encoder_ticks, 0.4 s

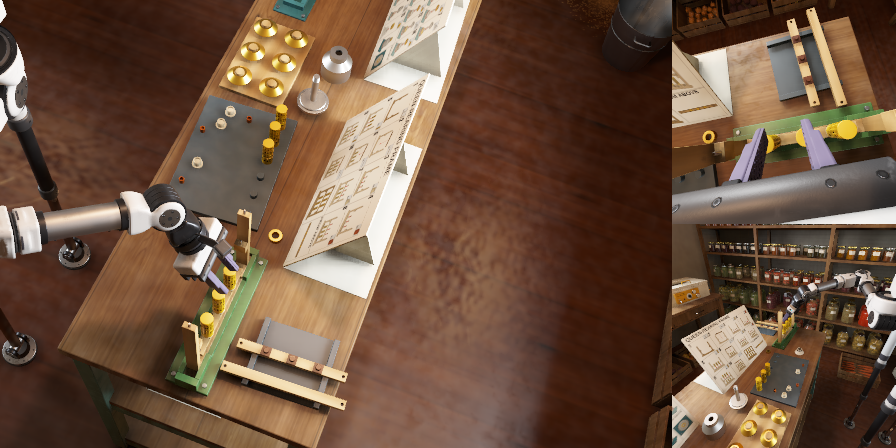R joints 77 106 -94 119 -102 57 49, 759 -127 961, 52 0 -86, 1 -100 0, 41. Torso joints 639. Base. Camera 1015 -739 2404, -6 49 -87, 94 32 12
2925,3251,976,3406,888,2691,2611,41,639,0,0,2048

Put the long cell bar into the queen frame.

2860,3232,951,3275,942,2697,2512,41,639,0,0,2048
